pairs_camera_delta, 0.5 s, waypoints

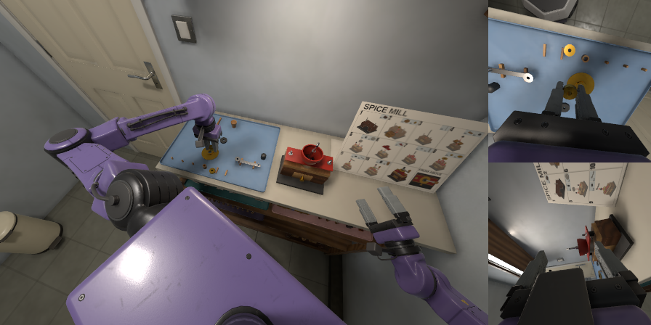R 395 109 501, -14 -84 53, 0 53 85, 94. L -137 -65 693, -1 53 85, -96 -25 15, 26. Base. Head 40 58. Camera 661, 0 -53 -85

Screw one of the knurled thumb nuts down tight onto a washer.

R: position x=+0 y=+0 z=+0 | L: position x=+191 y=-11 z=-82 rotation rx=+0.0 ry=-9.4 rz=-15.7 grip=-25 | base forward=+0 left=+0 turn_left=+0.0
